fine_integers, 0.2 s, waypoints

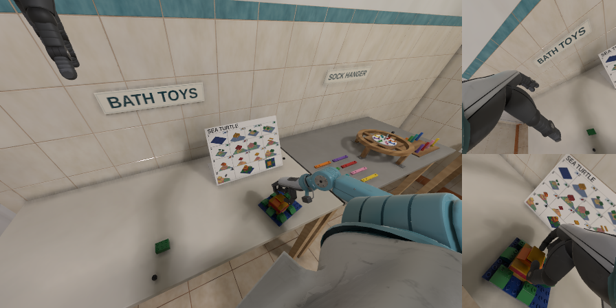R 290 -481 72, 1 13 -99, 100 -6 0, 16, tips 17 25 107, 17 67 108, 6 45 63. L 472 -32 598, 0 0 -100, -100 0 0, 96, tips 15 12 123, 21 -106 124, 4 -106 125. Base. Camera 110 -54 634, 61 -50 -62, -63 -77 0
28965,-48104,7157,-22186,-20997,-1448,1577,1723,2527,10657,1724,6745,10781,635,4462,6267,47178,-3195,59843,22207,-22214,17,9600,1519,1197,12310,2118,-10568,12423,409,-10622,12529,0,0,0

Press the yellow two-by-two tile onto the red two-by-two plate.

28958,-48121,7083,-22187,-20992,-1443,65,1624,2727,10556,1725,6345,10681,635,4464,6257,47196,-3202,59832,22208,-22213,14,9600,1519,1197,12310,2118,-10568,12423,409,-10622,12529,3,6,0
